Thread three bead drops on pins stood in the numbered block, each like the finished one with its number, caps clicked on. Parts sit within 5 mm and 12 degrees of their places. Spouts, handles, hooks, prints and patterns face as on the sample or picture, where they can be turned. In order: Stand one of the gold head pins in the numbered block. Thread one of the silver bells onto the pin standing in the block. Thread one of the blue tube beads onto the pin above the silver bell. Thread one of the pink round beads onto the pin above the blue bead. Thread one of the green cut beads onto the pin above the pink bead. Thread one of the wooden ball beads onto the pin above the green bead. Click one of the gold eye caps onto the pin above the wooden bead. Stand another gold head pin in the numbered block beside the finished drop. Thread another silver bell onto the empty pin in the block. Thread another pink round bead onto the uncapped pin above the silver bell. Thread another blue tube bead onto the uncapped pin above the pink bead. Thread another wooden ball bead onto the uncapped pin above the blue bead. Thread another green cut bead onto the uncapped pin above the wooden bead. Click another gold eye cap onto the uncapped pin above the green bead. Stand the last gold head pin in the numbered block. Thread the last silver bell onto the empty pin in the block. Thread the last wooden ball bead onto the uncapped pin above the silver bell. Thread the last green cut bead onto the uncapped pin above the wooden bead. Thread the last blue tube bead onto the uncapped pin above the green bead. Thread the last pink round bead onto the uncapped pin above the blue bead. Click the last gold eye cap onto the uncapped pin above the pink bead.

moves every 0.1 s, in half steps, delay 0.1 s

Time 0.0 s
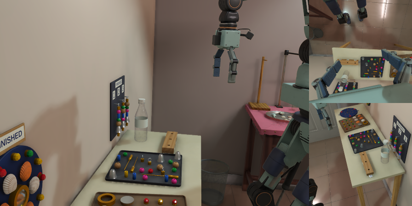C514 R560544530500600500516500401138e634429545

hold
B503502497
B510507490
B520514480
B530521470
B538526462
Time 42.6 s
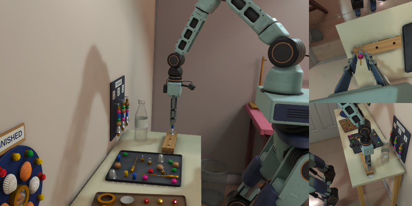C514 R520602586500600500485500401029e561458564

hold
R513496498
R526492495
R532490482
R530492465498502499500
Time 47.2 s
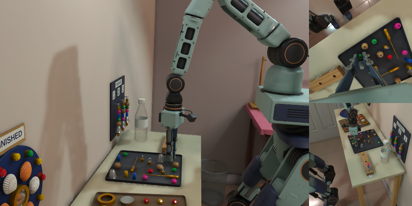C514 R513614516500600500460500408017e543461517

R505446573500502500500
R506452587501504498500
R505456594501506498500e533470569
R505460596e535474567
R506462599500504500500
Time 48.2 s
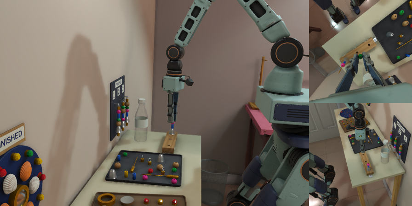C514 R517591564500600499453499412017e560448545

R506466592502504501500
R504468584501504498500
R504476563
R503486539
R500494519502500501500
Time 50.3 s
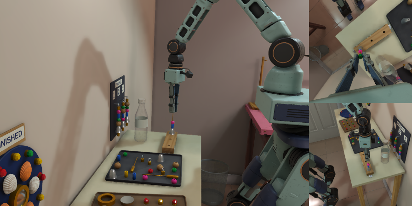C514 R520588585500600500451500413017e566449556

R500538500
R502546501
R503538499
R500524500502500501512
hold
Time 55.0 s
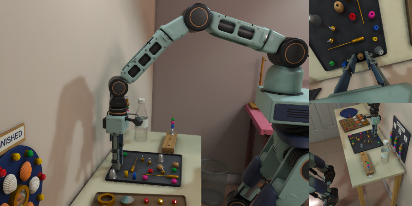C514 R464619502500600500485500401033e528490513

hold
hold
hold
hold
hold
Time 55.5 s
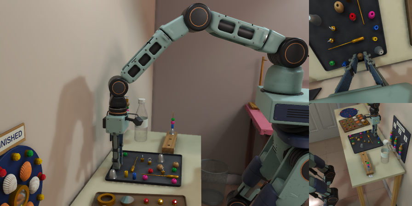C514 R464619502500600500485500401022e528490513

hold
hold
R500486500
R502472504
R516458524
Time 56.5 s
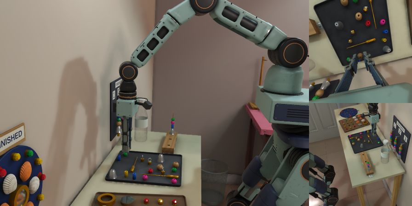C514 R472606515499600500485499401022e535474521

R556470587e536452554
R556470587
R554470588
R554472588
R554472588
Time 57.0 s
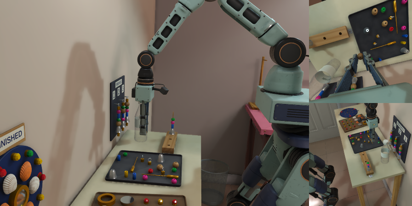C514 R488597539500600499485499401022e545460536

R556472587
R556472587
R554470588
R556470589
R554472588
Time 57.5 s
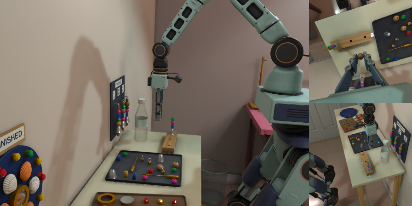C514 R503590563500600499485499401022e557452548

R553474583
R547474577
R535480558
R522488537
R510496515
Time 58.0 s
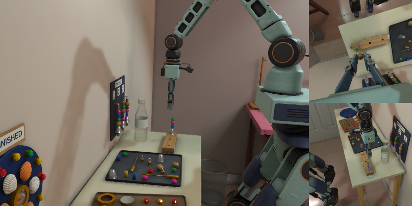C514 R517582584500600499485499401022e569447557

hold
R500500500502500501500
hold
hold
R503504499
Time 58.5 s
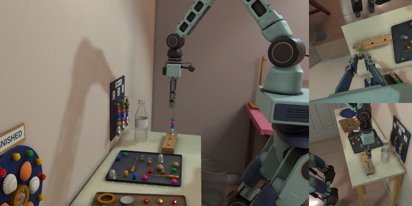C514 R518582586500600500485500401022e570446557

R507508500
R507512500
R505516499
R503520499
R500522500
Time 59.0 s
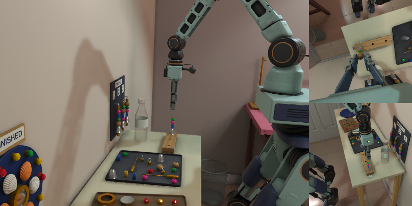C514 R519584586500600500485500401022e569447558

R500530500
R500538500
R503534499
R502524501500500500512
hold
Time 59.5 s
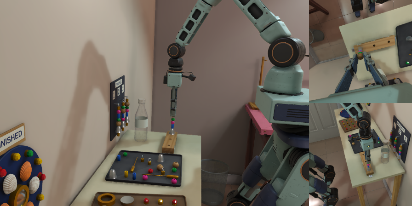C514 R520593586500600500485500401022e565451561

R500504500
hold
hold
hold
R514494499
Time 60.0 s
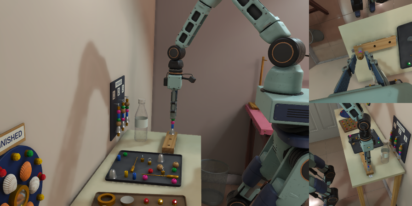C514 R520594586500600500485500401034e564452561

R532490493
R549490473500504500500
R556494452500510500488
R548500431500522500500
R537508415500534500500
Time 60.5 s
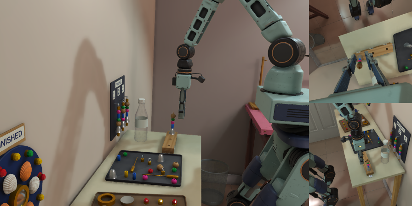C514 R530592578499600500479500402032e569447558

R519514409499538497500
R506514408499538497500
R493514410498538499500
R486514410500538500500
R478514412500538500500
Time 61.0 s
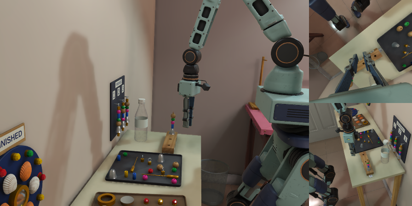C514 R532596551500600500443500418022e562444539

R473514412498538499500
R469514416498538499500
R467516415500538500500
R464514416500538500500
R464514416500538500500
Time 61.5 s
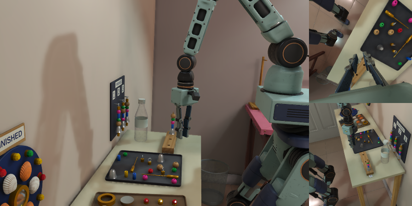C514 R524600530500600500420500440022e556447523

R461514416499538502500
R459514420499538502500
R459514420500538500500
R460516418500536500500
R460520418499532502500
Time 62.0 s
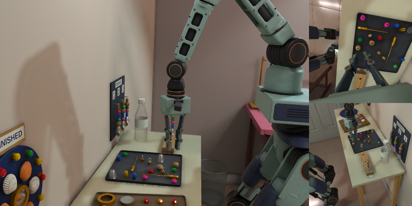C514 R513604508501600501404501472022e551454503

R460524423499528502500
R469526442500518500500
R481522465
R492512486
hold
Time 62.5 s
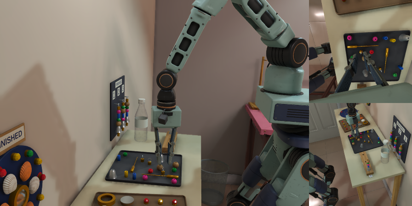C514 R505610492501600501401501489022e549463488

hold
hold
hold
hold
R500510500
R500520500
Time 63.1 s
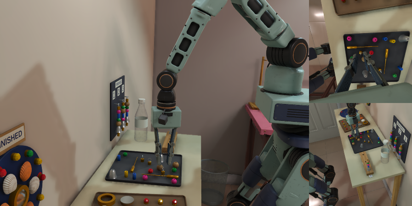C514 R505610492500600500401500489022e549463488

R498534499
R498540499
R500534500
R500522500499500502500
R500510500
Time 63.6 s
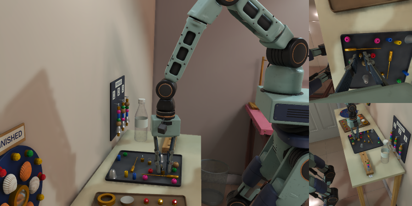C514 R505619492500600500401500489022e544470488

hold
hold
R500500500500500500478
hold
hold
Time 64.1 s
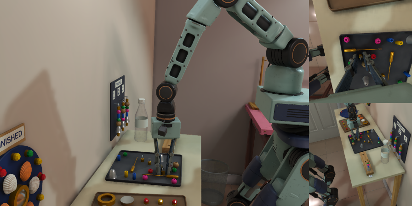C514 R505619492500600500401500489016e544470489

hold
hold
hold
hold
hold
R499486502
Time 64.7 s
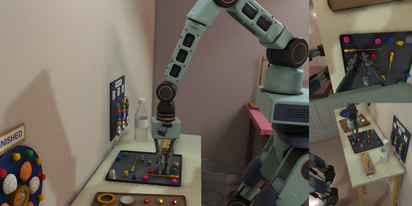C514 R505619492500600500401500489012e544470489

R501472505
R504458525
R508454549500498500500
R510454573498494499500
R511458591499492497500
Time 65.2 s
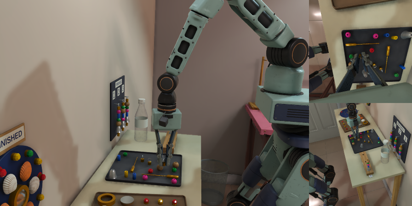C514 R506610499499600500401499488012e547461496

R513464596501492498500
R514468597502492501500
R515470600500490500500
R513472599501490498500
R512472600501492498500
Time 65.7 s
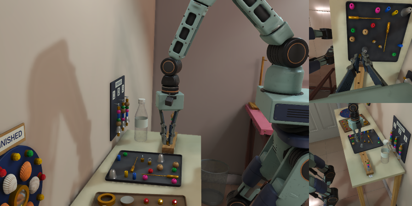C514 R510601523499600499402499480012e550454511

R513472599501492498500
R513470599500490500500
R512470600502490501500
R512470600502492501500
R513472599500492500500
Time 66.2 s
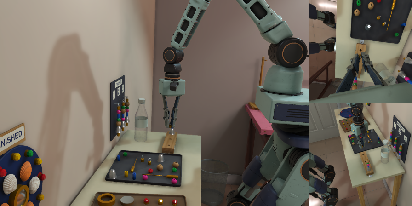C514 R514593553500600500404499471012e556448531

R513472599500490500500
R513472599501490498500
R512474593501492498500
R510476585
R509482563502498501500
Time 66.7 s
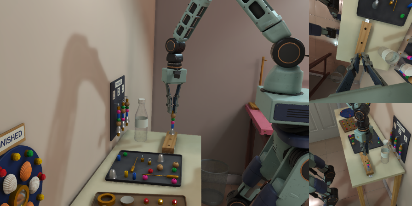C514 R518586577500600499407500464012e560447541

R506488541
R501494517
R500500504
R500502500
hold
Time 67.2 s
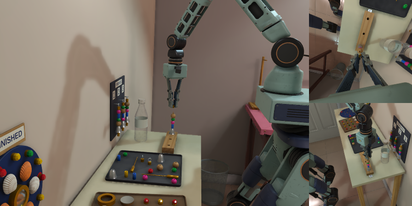C514 R519583587500600500407500463012e561447546

hold
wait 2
R500504496
R502508492
R502512492
R501514494
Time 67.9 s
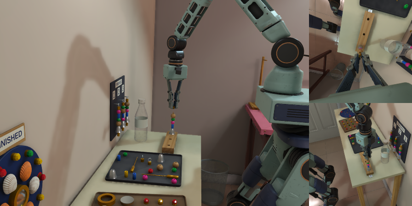C514 R520584586500600500407500463012e561448545

R500518496
R501520498
R500512500
R500504500
hold
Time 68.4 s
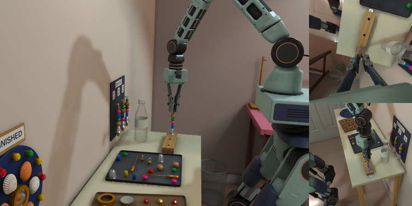C514 R520588586500600500407500463012e559449546

hold
R500506500
R500510500
R499512502
R500512500
R501512498
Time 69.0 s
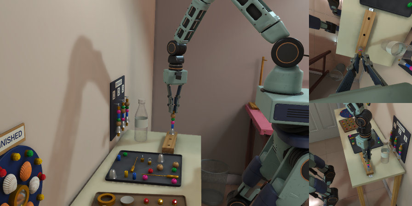C514 R519589586500600500407500463012e558450547

hold
hold
R501506498
R502500497498500499512
hold
R500498500
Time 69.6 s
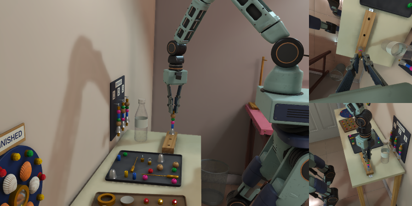C514 R520589585500600500407500463019e558450547

hold
hold
hold
R505496487
R510492471
R505494445498502499500
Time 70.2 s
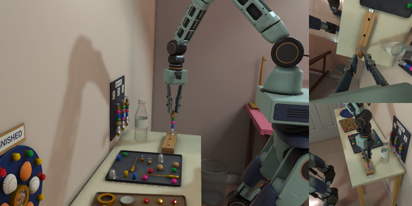C514 R520589584500600500407500463024e559449546

R493500426492504498495
R476510411483510497500
R463518406474516496500
R452524404470518496500e473530519
R449526407470518496500
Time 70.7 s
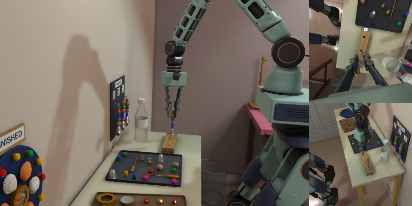C514 R516590564501599489405498470019e557449542

R447526410470518496500
R444526411469518498500
R442526410467518497500
R445526409467518497500
R445526409469518498500
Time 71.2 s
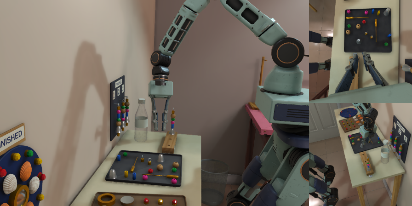C514 R500598537501591458401496489019e546464547

R444526411469520498500
R443528412469520498500
R444530413470518499500
R447532417473516498500
R452534425479514499500
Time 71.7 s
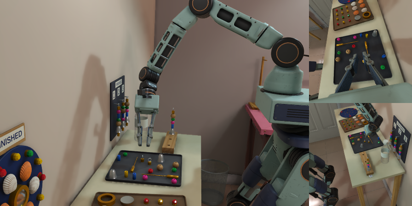C514 R485605512495576435400499506019e537482551

R466530447488508500500
R481524470495504501500
R490512489
R497504498
hold
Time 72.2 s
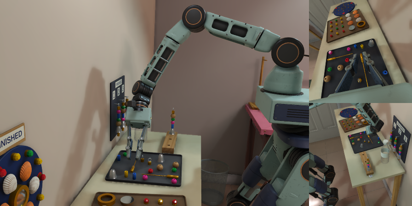C514 R478611502492571430401500511019e533489550

hold
hold
hold
R502518501
R503536499502500501500
R503540499
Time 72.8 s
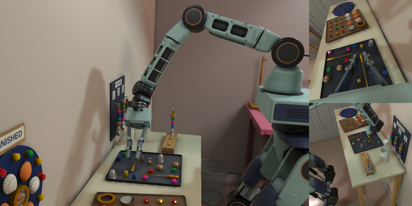C514 R478613502492571430401500511019e533490551

R501532498
R500520500
hold
hold
R499500502500500500491
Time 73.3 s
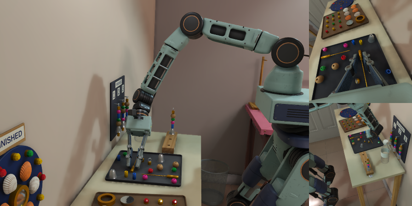C514 R479620502492571430401499511019e532496551

R499500502500500500491
R502500501500500500483
hold
R500500500
hold
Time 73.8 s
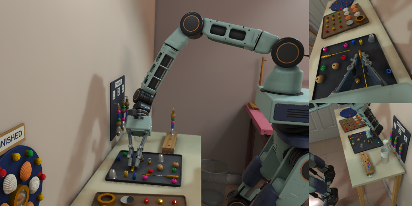C514 R479620502492571430401499511010e532496551

hold
hold
R500484500
R502468504503500499500
R511454521513500498500
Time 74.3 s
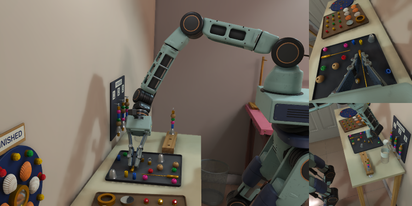C514 R478617503491571430401499511009e532492551

R523452535521500496500
R527458541529502494500
R527472544536502491500
R526480543538502490500
R527482544540502491500
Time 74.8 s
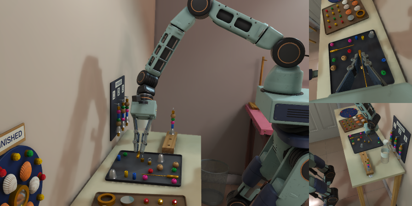C514 R485607512494586450401501513009e538472539

R529484545540504491500
R528486547540504491500
R528490547539502493500
R528494547539502493500
R529496550540502491500
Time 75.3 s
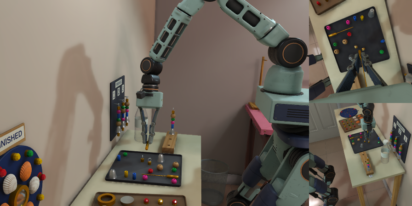C514 R492603524499598480401502517009e541463523

R529498550538504490500
R529500550540504491500
R529502550540502491500
R528504547540502491500
R530506548540504491500
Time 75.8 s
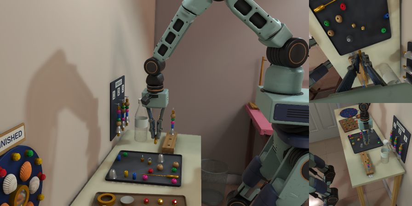C514 R499602537506599515402503521009e544464501

R529508550542504492500
R529508550539502493500
R529508550539502493500
R529508550539504493500
R531510549539502493500
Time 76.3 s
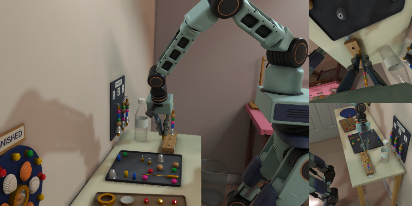C514 R508604551515585551403501525009e545483474

R530512551535502493500
R527512544524502495500
R520510533513500498500
R512504519505500499500
hold
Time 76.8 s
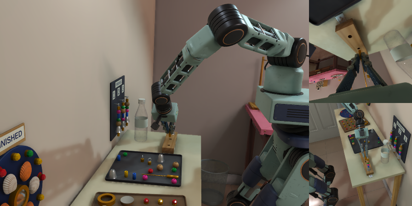C514 R515607562519571568404500527009e545497466

hold
hold
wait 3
R500508500498500499500
R498514499498500496500
R498520499
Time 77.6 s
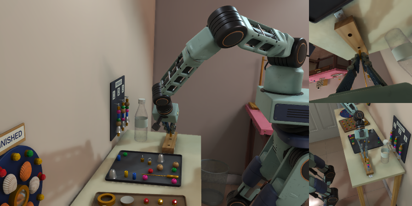C514 R515607562519571568404500527009e545497467

R500522500
R502514501
hold
R500500500
hold
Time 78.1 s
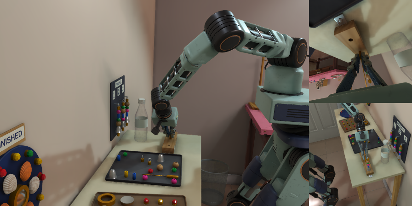C514 R515611562520571568404502527009e543500468

R500502500
R500510500
R500518500
R500514500
hold
hold
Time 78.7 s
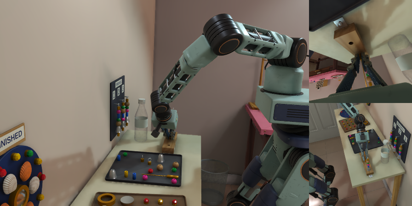C514 R515614562520571568404502527009e543503468

R500500500500500500513
hold
hold
hold
hold
hold
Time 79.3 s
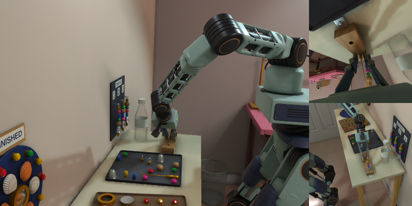C514 R515614562520571568404502527022e543503468

R497490489
R493480477497498501509
R489474463491490499500
R487478455483480497500
R488486453477474496500
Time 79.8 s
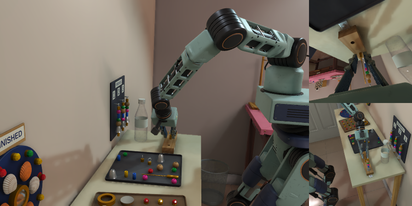C514 R513610558518573566403502524028e545497466

R488492458473472495500
R489494461473474495500
R490496459474474494500
R491496457473472495500
R491498460473472495500
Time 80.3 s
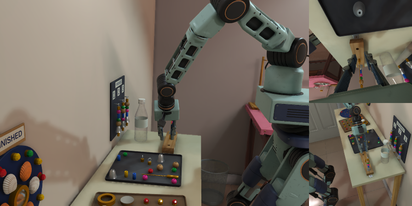C514 R510608545506587549401510495031e547474478

R490498459473472495500
R490500459473472495500
R490498459473472495500
R490498459473472495500
R490500459473472495500
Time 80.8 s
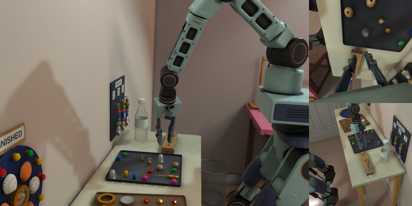C514 R507607534499597526406509466031e546462498

R490502459473472495500
R490504459473474495500
R491506460474476496500
R492510467483484497500
R495514474489490498500
